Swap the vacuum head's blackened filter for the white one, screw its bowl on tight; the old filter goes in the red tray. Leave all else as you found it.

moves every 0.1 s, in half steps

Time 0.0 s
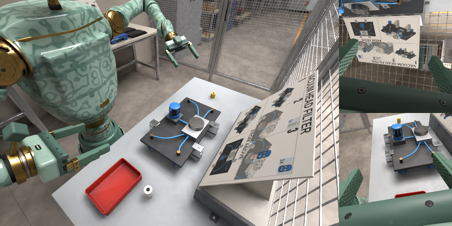C543 R453581314562532572577492437110e358598292 L525582427550545426586486550110e465536529

hold
hold
Re497496503 Le502502501
R500502500e495490506 L500502500e504504501
Re492484509 Le504502501
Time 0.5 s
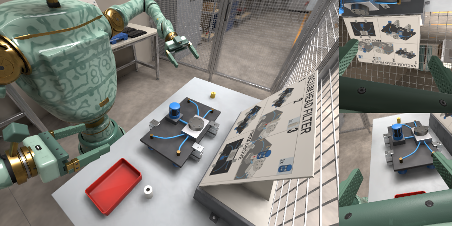C543 R453582314562532572577492437110e357597293 L525582427550545426586486550110e465536529

Re492480512 Le504502501
Re492476512 Le504500501
R499502502e490472512 Le504498501
Re491470513 Le504496501
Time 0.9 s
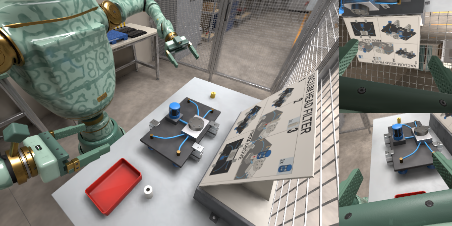C543 R453582314562532572577492437110e356592296 L525582427550545426586486550110e466536529

Re491470513 Le503494500
Re492470512 Le504492498
Re494470510 Le503490497
Re495470512 L498498499e501490498
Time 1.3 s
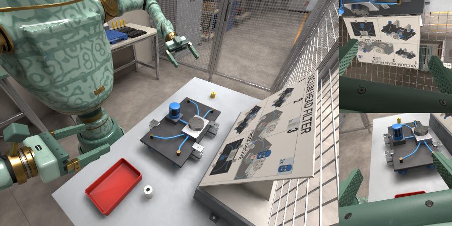C543 R453582314562532572577492437110e354585298 L525582427550545426586486550110e467534529

R499498502e496474510 Le501490498
Re496478507 L499498502e500490497
Re498482506 Le498492499
Re499486504 L500498500e498494499
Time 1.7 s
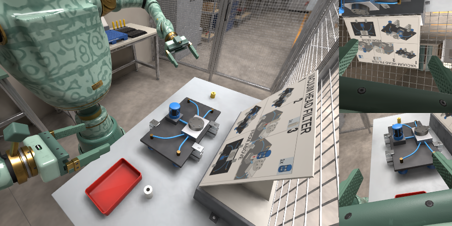C543 R453582314562532572577492437110e353580300 L525582427550545426586486550110e467533529

hold
hold
hold
hold
L498502490506500500480
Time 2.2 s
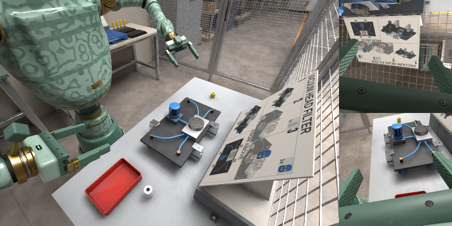C543 R453582314562532572577492437110e353580301 L525582427550545426586486550110e467532528

L494508476514502502500
L490516457529508504500
L481524439542514507500
L476530427547516509500
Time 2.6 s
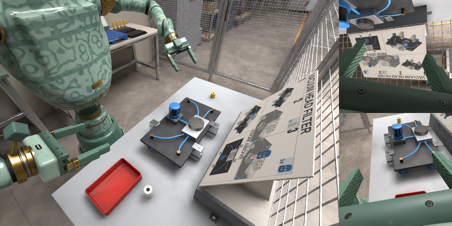C543 R453582314562532572577492437110e353580301 L523585418545560434588479542090e474542522

L476530424550518512500
R498498499 L476530424550520512500
L476528424549522513500
L476526427548524515500
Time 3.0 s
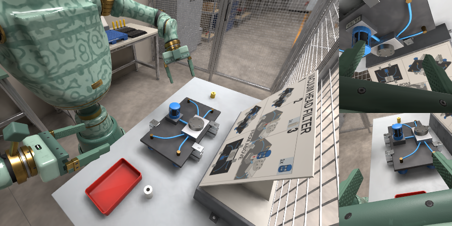C543 R453581314562532572577492437110e353579301 L518592401530585456595476518090e491552496

L476526427547524516500
L476524427545524518500
L476522429544526519500
L477518438537524519500
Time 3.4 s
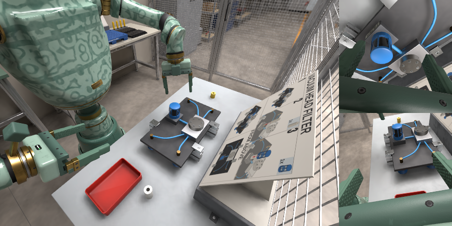C543 R453581314562532572577492437110e353579301 L513598386513597480599486496090e500550465

L481514449529518515500
L488510465518512510500
L493504481510508506500
L497502492
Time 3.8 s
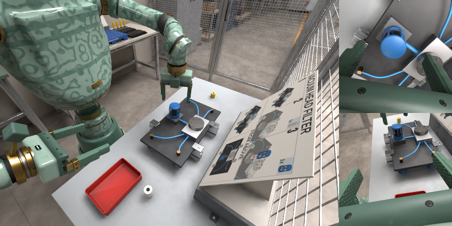C543 R453581314562532572577492437110e353579301 L510601376501600500598499481090e500547448

hold
hold
hold
L499506502500502500485
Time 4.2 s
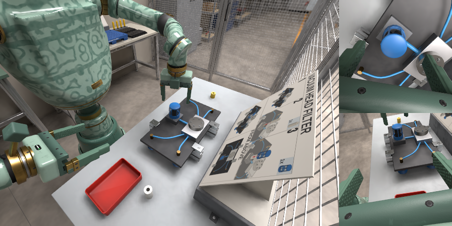C543 R453581314562532572577492437110e353579301 L509601376500600500598499480090e500547447

L500516500
L498530499500504500500
L496542499500506500500
L497546500500508500500
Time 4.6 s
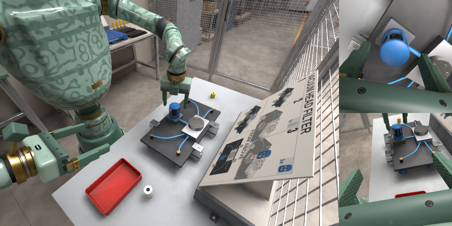C543 R453581314562532572577492437110e353579301 L509609375500600500597500477075e498551447

L498544499500508500500
L498534499
L500520500498502499500
L500508503498502499500
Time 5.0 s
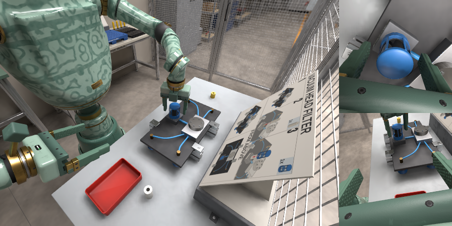C543 R453581314562532572577492437110e353579301 L509615375500600500596500473075e496556446

hold
hold
L498500499500500500460
L500500500500500500460
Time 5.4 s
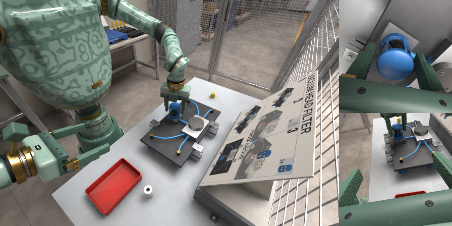C543 R453581314562532572577492437110e353579301 L509616375500600500596500473047e496556446

L500498500500500500474
hold
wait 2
L502498501500454500500
L502498501500406500500
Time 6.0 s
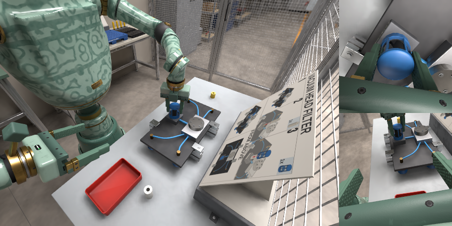C543 R453581314562532572577492437110e353579301 L509615375500600500599500486046e496556446

L502498501500390500500
L502498501500390500500
L500498500500390500500
L500498500500390500500
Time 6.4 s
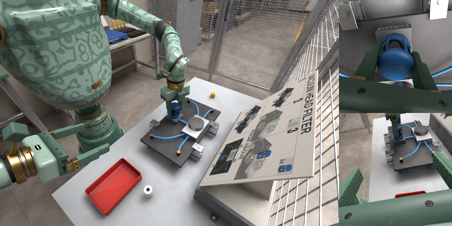C543 R453581314562532572577492437110e353579301 L509615375500600500577500564046e497553446

L500498500497392500500
L500498500498392499500
L500498500500392500500
L500498500497392500500
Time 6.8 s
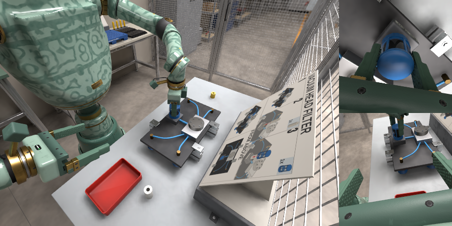C543 R453581314562532572577492437110e353579301 L509615375500600501504499600046e498551446

L500498500498392499500
L500500500498392499500
L500500500498390499500
L500500500498390499500
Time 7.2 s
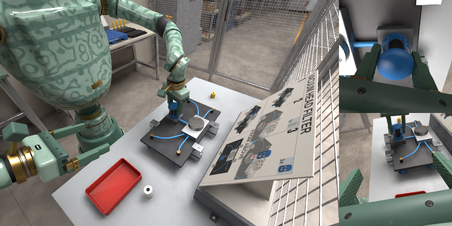C543 R453581314562532572577492437110e353579301 L509615375500600501429499570046e499549446

L500500500498392499500
L500500500498392499500
L500500500498392499500
L500500500498392499500
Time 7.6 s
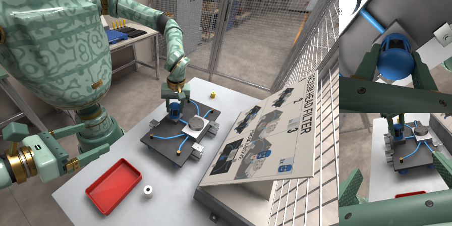C543 R453581314562532572577492437110e353579301 L509615375500600500400500494046e500546446

L500500500498392499500
L502500501500390500500
L502500501501392498500
L502500501501392498500e502478494
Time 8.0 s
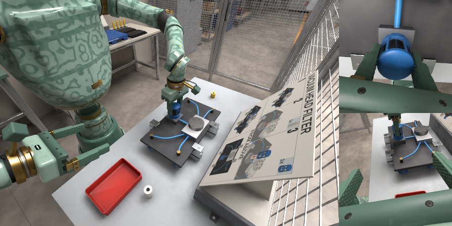C543 R453581314562532572577492437110e353579301 L509615375500600500429500429046e500543445

L502500501501390498500
L502500501501390498500
L502500501501390498500
L502500501500392500500
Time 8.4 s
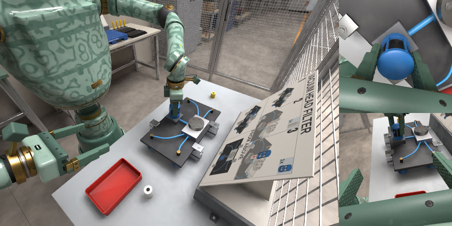C543 R453581314562532572577492437110e353579301 L509615375500600500516500401046e501539444

L502500501500392500500
L502500501500400500500
L502500501500438500500
L502500501500478500500
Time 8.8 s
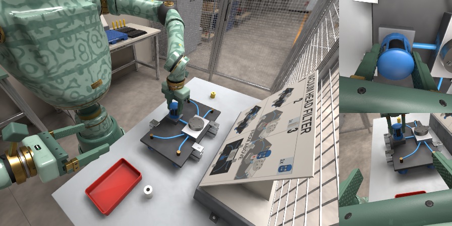C543 R453581314562532572577492437110e353579301 L509615375500600500574500433046e501536443

hold
hold
L502500501500504500512
L502500501500516500500
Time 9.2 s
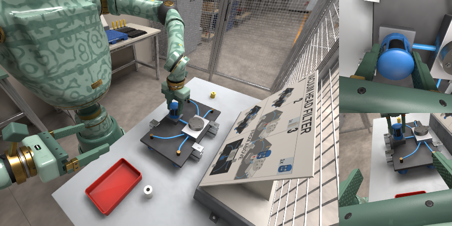C543 R453581314562532572577492437110e353579301 L509615375500600500574500433057e501536443

L502500501500550500500
L499500502500586500500
L497500500500600500500
L500498500501602498500
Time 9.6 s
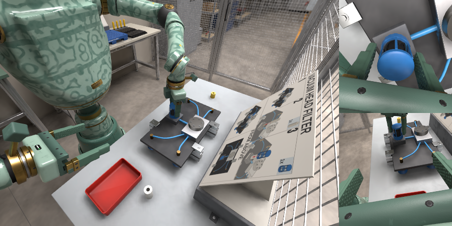C543 R453581314562532572577492437110e353579301 L509615375500600500529500404058e501539444

L500500500501602498500
L500500500500602500500
L499500502500602500500
L499498502500602500500
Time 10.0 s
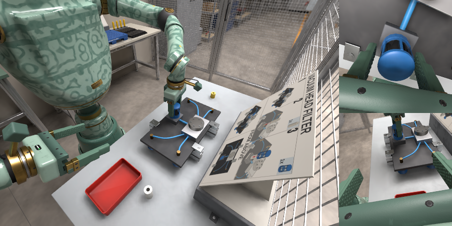C543 R453581314562532572577492437110e353579301 L509615375500600500444500417058e500542445

L500498500500602500500
L500500500500602500500
L500500500501602498500
L497500500501602498500
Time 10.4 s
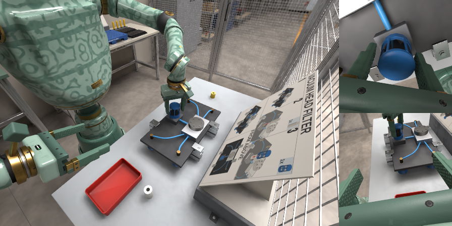C543 R453581314562532572577492437110e353579301 L509615375500600500402500481058e500545446

L498500499500602500500
L500498500500604500500
L499498502500602500500e499504502
L499500502500602500500
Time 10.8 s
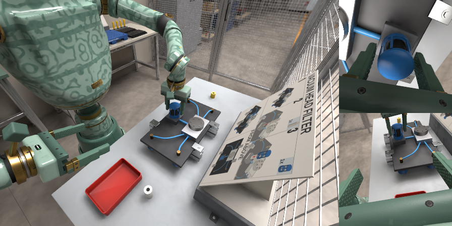C543 R453581314562532572577492437110e353579301 L509615375500600500417500556058e499548446

L500500500501602498500
L500500500501602498500
L500498500500602500500
L500498500500602500500
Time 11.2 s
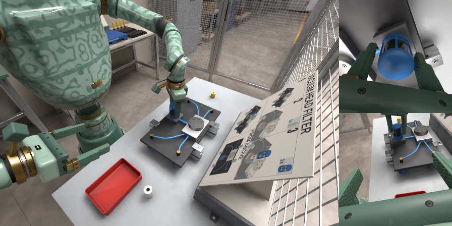C543 R453581314562532572577492437110e353579301 L509615375500600500481500598058e498550446

L500500500500602500500
L500500500500598500500
L499500502498580499500
L499500502498556499476
